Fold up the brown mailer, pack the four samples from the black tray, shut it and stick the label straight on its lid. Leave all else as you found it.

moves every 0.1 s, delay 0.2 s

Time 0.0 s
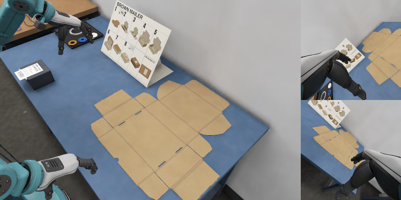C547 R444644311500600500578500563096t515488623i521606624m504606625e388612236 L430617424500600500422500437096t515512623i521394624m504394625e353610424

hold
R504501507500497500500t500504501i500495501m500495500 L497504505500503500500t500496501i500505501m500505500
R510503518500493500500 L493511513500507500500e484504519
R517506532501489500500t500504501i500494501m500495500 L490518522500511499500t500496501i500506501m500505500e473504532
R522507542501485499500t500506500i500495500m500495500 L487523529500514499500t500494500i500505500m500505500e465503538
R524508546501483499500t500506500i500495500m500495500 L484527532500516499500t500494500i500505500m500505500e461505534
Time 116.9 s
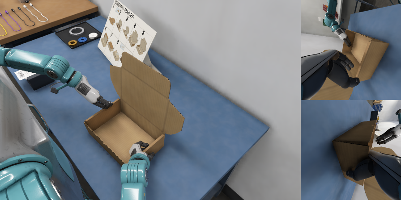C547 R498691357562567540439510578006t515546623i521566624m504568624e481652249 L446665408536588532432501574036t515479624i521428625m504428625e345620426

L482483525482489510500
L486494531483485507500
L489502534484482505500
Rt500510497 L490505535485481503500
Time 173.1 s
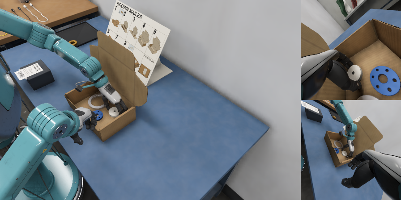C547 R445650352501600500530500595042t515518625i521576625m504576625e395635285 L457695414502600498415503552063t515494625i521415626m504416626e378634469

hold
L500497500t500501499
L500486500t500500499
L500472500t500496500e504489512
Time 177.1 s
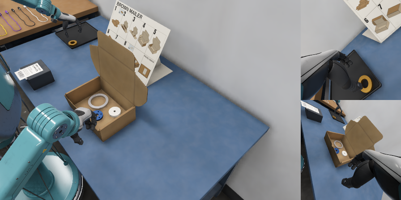C547 R445650352501600500530500595042t515518625i521576625m504576625e395635285 L382681555503600502425503434065t516494625i522413626m504413626e303596520

hold
Li499499500m500501500
Lt499504500i498494500m500513496
Lt499511500i496488500m501534479
Lt500516499i495485499m502539461
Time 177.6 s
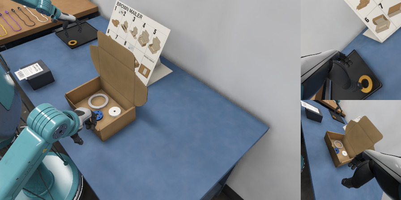C547 R445650352501600500530500595042t515518625i521576625m504576625e395635285 L382681555502600502425503434065t515494625i521411626m504417625e303596520

Lt500514498i496489498m502527460
Li498494498m501510475
hold
Lm500501494
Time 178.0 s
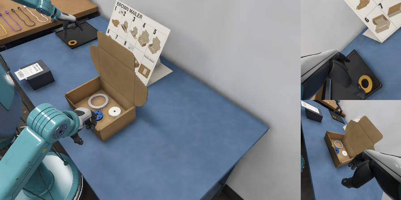C547 R445650352501600500530500595042t515518625i521576625m504576625e395635285 L382681555502600502425503434070t515511623i516396624m506457579e303596520

Lm500500495
Lt500495501i499506500
Lt500489501i499511500
Lt500488501i500512500
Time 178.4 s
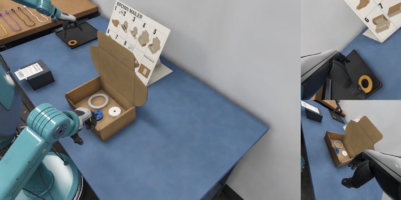C547 R445650352501600500530500595042t515518625i521576625m504576625e395635285 L382681555502600502425503434068t515511623i515399625m506457574e303596520

Lt500487500i500512500
Lt500488500i500513500
Lt500488500i500513500
Lt500488500i500512500
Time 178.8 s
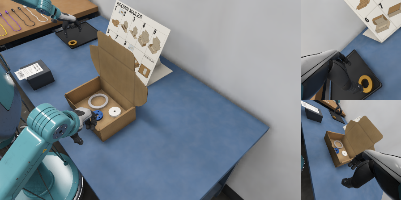C547 R445650352501600500530500595042t515518625i521576625m504576625e395635285 L382681555502600502425503434040t515493624i515419625m506457574e303596520

Lt500489500i500512500
Lt500490500i500511500
Lt500491500i500505500
hold
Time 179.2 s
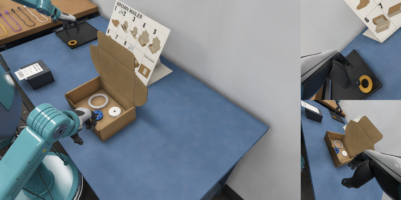C547 R445650352501600500530500595042t515518625i521576625m504576625e395635285 L382681555502600502425503434020t515479624i515432625m506457574e303596520

Lt501497499i501506499
Lt500499500i500502500
hold
Lt500492499i500506499m500500499
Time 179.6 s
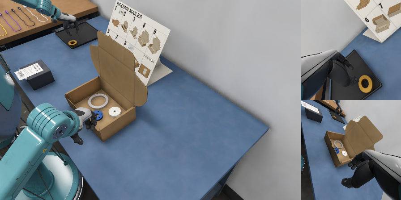C547 R445650352501600500530500595042t515518625i521576625m504576625e395635285 L382681555502600502425503434014t515475624i516435625m506457574e303596520

Lt500498500i499500500m500500501
L500503500t500497499i500503499m500500501
L500508500t500501501i500497501
L500515500
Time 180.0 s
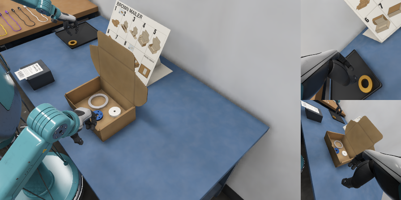C547 R445650352501600500530500595042t515518625i521576625m504576625e395635285 L382682555502600502425503434009t515471624i515438625m506457574e303596520

L499519501
L499522501
L500522501
L500520500e509510500
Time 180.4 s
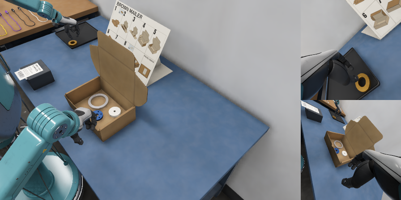C547 R445650352501600500530500595042t515518625i521576625m504576625e395635285 L382689555502600502425503434011t515472625i516435626m506457574e305601520

L500515500e505507499
L501508500500500500500e503505499
hold
hold
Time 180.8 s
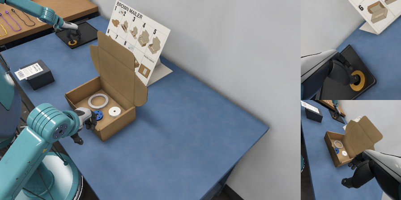C547 R445650352501600500530500595042t515518625i521576625m504576625e394635285 L382695555502600502425503434011t515472625i516435626m506457574e307605520

hold
Lt500493500i500506500
hold
Lt500493499i501507499
Lt500493499i501507499
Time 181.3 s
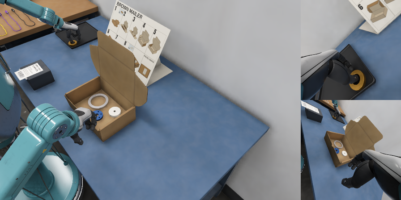C547 R445650352501600500530500595042t515518625i521576625m504576625e394635285 L382695555502600502425503434004t515467625i516440626m506457574e307605520

Lt500499500
Lt500496499i500503499
Lt501488496i501510496m500500497
Lt502481493i503516493
Lt502480492i503518492m500500497
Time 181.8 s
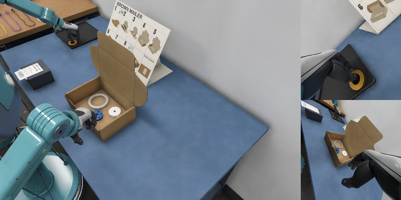C547 R445650352501600500530500595042t515518625i521576625m504576625e394635285 L382695555502600502425503434001t515466625i516443625m506457574e307605520

Lt502480492m500500497
Lt502480493m500500497
Lm500500497
Lm500500497
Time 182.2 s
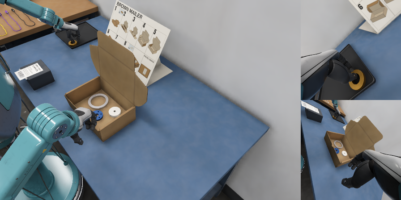C547 R445650352501600500530500595042t515518625i521576625m504576625e394635285 L382695555502600502425503434000t515465624i516444625m506456570e307605520

L500499500
L500492500m500500497
L500482501
L500470501m500500497
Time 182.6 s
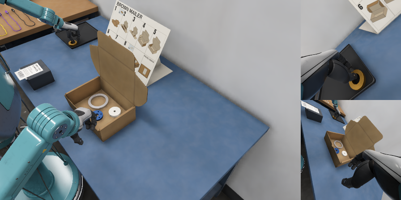C547 R445650352501600500530500595042t515518625i521576625m504576625e394635285 L382695555502600502425503434000t515464624i516444625m506456567e307604520

L500465500
L500470500
L500479500m500499498
L500489500
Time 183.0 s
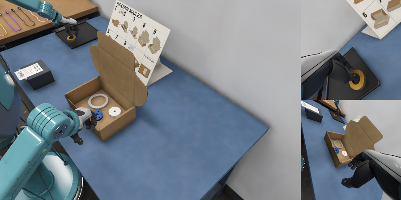C547 R445650352501600500530500595042t515518625i521576625m504576625e394635285 L382683555502600502425503434000t515465624i516444625m506456564e303596520

L500496499
hold
hold
L503498490500501500500
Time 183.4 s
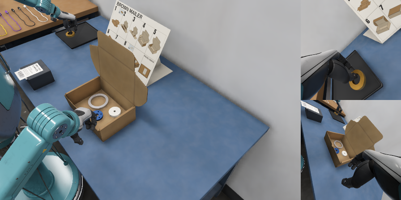C547 R445650352501600500530500595042t515518625i521576625m504576625e394635285 L382679555502600502425503434000t515465624i516444625m506455562e303595520

L507497477500503500500
L511496462500504500500
L514495452500505500500
L516494447499506500500
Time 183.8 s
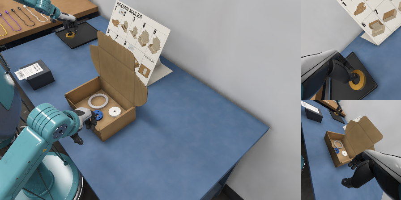C547 R445650352501600500530500595042t515518625i521576625m504576625e394635285 L385678544502600502422503437000t515465624i516444625m506455562e302594520

L517494446499507500500
L516494446500507500500
L516494446500506500500
L516494447499506500500
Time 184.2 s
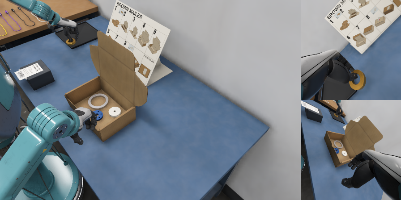C547 R445650352501600500530500595042t515518625i521576625m504576625e394635285 L392676524503600502417504444000t515465624i516444625m506455562e304598520

L517494447499506500500
L516494447500507501500e522524498
L516494446500507501500e526526496
L516494447500506500500e529528494
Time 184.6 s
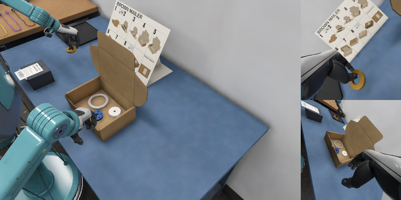C547 R445650352501600500530500595042t515518625i521576625m504576625e394635285 L399673499503600502412503453000t515465624i516444625m506455562e311607520

L516495447500506500500
L516495447499506500500
L516494446499507500500
L516494446500507500500
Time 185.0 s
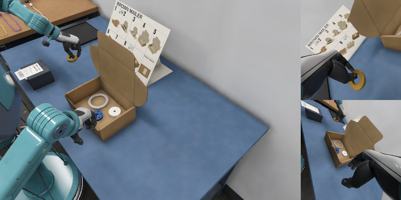C547 R445650352501600500530500595042t515518625i521576625m504576625e395635285 L406671477503600501408503460000t515465624i516444625m506455562e324620516

L516494447500506500500e543525476
L517495447500506500500e544521473
L520495448500506500500e544519470
L524497450500506500500e544516467
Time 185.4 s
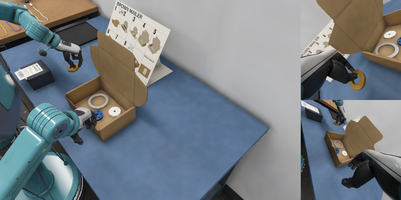C547 R445650352501600500530500595042t515518625i521576625m504576625e395635285 L412669457503600501405503468000t515465624i516444625m506455562e342631506

L529499453500507500500e542511466
L532501455500507500500e539507465
L534502456499506500500e536504464
L534502456499506500500e534501463
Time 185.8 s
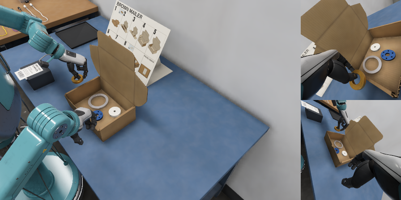C547 R445650352501600500530500595042t515518625i521576625m504576625e395635285 L424669437503600501403503477000t515465624i516444625m506455562e360636492

L535502456499506500500e532497463
L535502457500507500500
L535502457500507499500
L533502459499506499500
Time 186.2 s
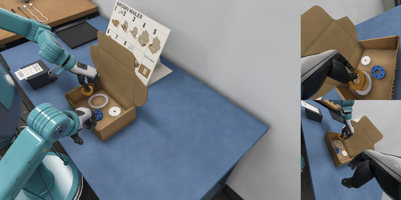C547 R445650352501600500530500595042t515518625i521576625m504576625e395635285 L438670418502600501401502486000t515465624i516444625m506455562e374635476

L532502461499505499500e524485466
L528502466499505499500e525477474
L522501474499504499500e521475481
L513500486e512485489
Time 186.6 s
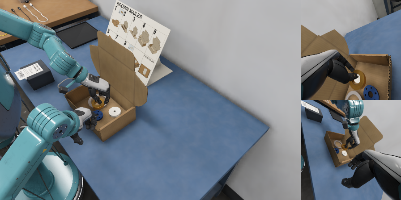C547 R445650352501600500530500595042t515518625i521576625m504576625e395635285 L453671401503600500400503495000t515465624i516444625m506455562e384629461

hold
hold
hold
hold
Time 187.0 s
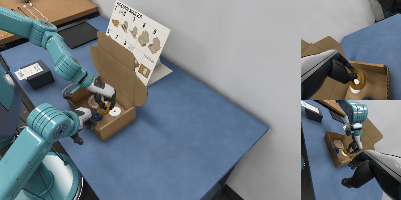C547 R445650352501600500530500595042t515518625i521576625m504576625e394635285 L455671398503600500400503495000t515465624i516444625m506455562e387625458

hold
L500509500e501498500
L500520500e502497500
L500529500e499503497
L500534500
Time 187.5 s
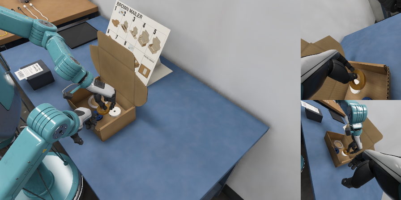C547 R445650352501600500530500595042t515518625i521576625m504576625e394635285 L455675398503600500400503495000t515465624i516444625m506455562e387624458

L500537500t503480492i503517493
L500536500
L500529500
L500520500
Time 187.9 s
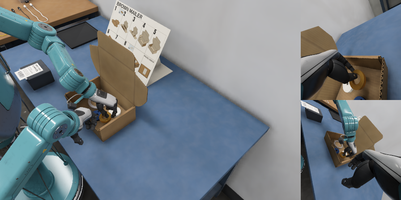C547 R445650352501600500530500595042t515518625i521576625m504576625e394635285 L455688398503600500400503495000t515465624i516444625m506455562e384630455

L500510500
hold
hold
Lt502485495i502514495
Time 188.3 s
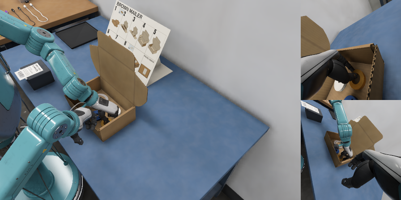C547 R445650352501600500530500595042t515518625i521576625m504576625e394635285 L455695398503600500400503495000t515464624i516443625m506455562e383632453

Lt501495499i501505499
Lt500501500i500499500
L500500500501500500500t500501500
Lt500502499i500499499
Lt500502500i499498500
Lt500505500i499494500m500500502
Lt500505500i499493500
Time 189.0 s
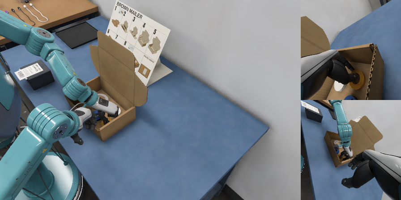C547 R445650352501600500530500595042t515518625i521576625m504576625e394635285 L455695398503600500400503495004t515467624i516441625m506455562e383631453

Li499495500m500500505
Li500498500m500501508
hold
Lm500499504
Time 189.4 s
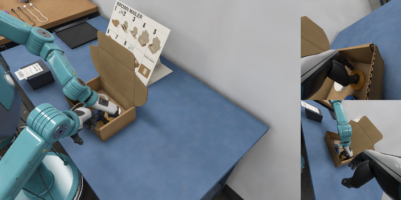C547 R445650352501600500530500595042t515518625i521576625m504576625e394635285 L455695398503600500400503495011t515472624i515434625m506456569e383631453

L500497500m500500502
L500487500m500500502
L500474500
L500461500m500500502
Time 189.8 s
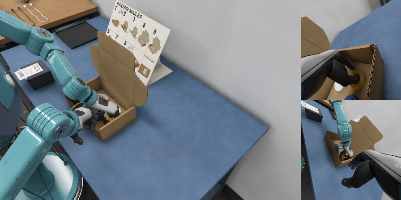C547 R445650352501600500530500595042t515518625i521576625m504576625e394635285 L455693398503600500400503495011t515472624i515434625m506456572e384631453

L499452501
L494449501e513475517
L487451502e513473519
L477458508500501501500e505481524
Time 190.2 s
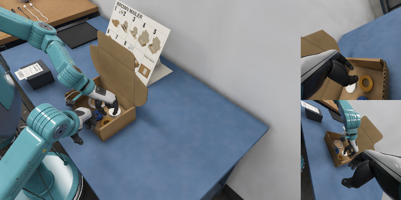C547 R445650352501600500530500595042t515518625i521576625m504576625e394635285 L453672398504600500400504495011t515472624i515434625m506456574e387624459

L470466516500503501500e497490531
L468477528500505501500e490494541
L469488538500507501500
L471494544500508501500e474502549
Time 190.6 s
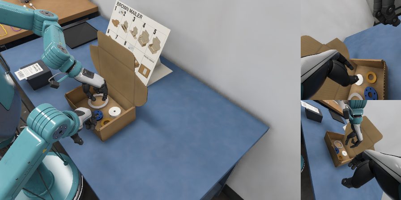C547 R445650352501600500530500595042t515518625i521576625m504576625e394635285 L441659407504600500400504501011t515472624i515434625m506456574e387619472

L472496545500509502500e469502548
L472497545501509502500e466497547
L472498545501508501500e463492546
L472498545500508501500e459489545
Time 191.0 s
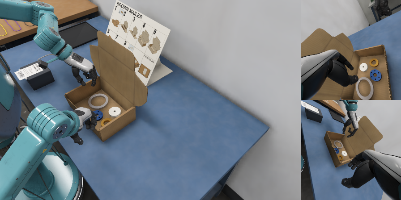C547 R445650352501600500530500595042t515518625i521576625m504576625e394635285 L431657423503600500401503512011t515472624i515434625m506456574e374619493

L472497545500508501500e456487542
L473497545500509501500e452483538
L473497544500509501500
L472496544500508501500
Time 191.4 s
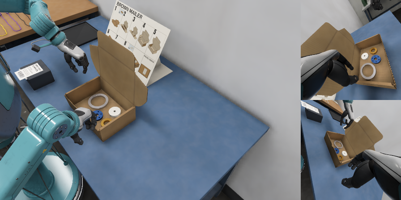C547 R445650352501600500530500595042t515518625i521576625m504576625e394635285 L419656442502600500403502524011t515472624i515434625m506456574e356613511

L472497545500508501500
L473497545500508501500
L473497544500508501500
L475496541500508501500
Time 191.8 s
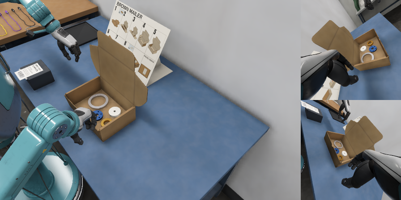C547 R445650352501600500530500595042t515518625i521576625m504576625e394635285 L407654461502600500407502535011t515472624i515434625m506456574e332604521

L478497537500507501500
L482498530500506501500
L486498523500504501500
L493499513
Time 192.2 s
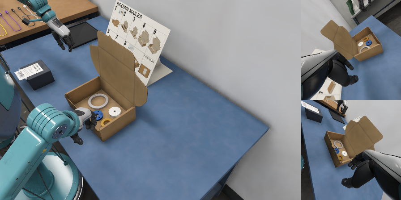C547 R445650352501600500530500595042t515518625i521576625m504576625e394635285 L398653476501600499411501545011t515472624i515434625m506456574e314595523

L498500504500501500500
hold
hold
hold
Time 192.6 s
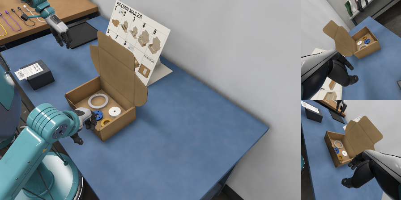C547 R445650352501600500530500595042t515518625i521576625m504576625e394635285 L396653479501600499412501547011t515472624i515434625m506456574e311593522

L500500500t500501501i500498501m500500501
Lt500509502i500488502m499499511
Lt500523503i501475502m498491532
Lt500533499i504468498m497463546
Lt501530496i503476497m498441536
Li505485496m500449516
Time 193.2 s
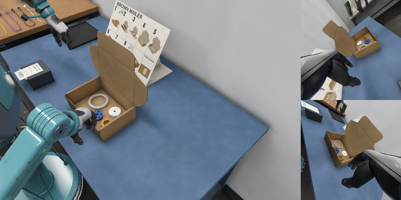C547 R445650352501600500530500595042t515518625i521576625m504576625e394635285 L396653479501600499412501547051t515494627i516409628m504446609e311593522

Lm501473502
Lm501491499
Lm500497500
hold
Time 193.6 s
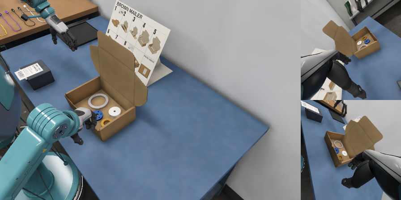C547 R445650352501600500530500595042t515518625i521576625m504576625e394635285 L396653479501600499412501547096t516512623i521398626m504394625e311593522

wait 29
B499497502
B497489510
B493477520
B489465531
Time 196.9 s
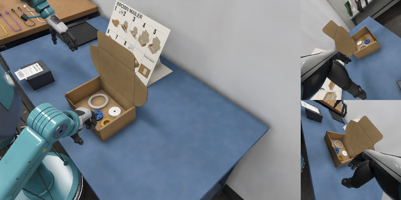C547 R446650352501600500528500596042t515518625i521576625m504576625e396635283 L394653478501600499411501545096t515512623i521398625m504394625e309593520

B486454540
B484447547
B483442551
B482441553
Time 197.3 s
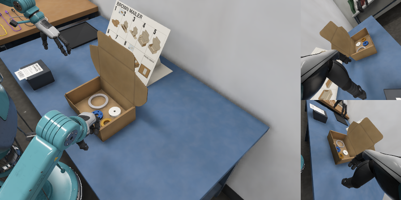C547 R451650346501600500518500598042t515518625i521576625m504576625e410635272 L386653465501600499406501535096t515512623i521398625m504394625e296593497

B483442552
B484447547
B486454541
B489463533
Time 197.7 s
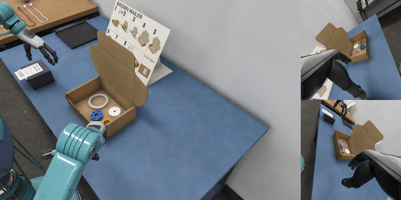C547 R459650338501600500502500600042t515518625i521576625m504576625e430635259 L377653446501600500402501520096t515512623i521398625m504394625e283593463

B493475523
B496488511
hold
hold
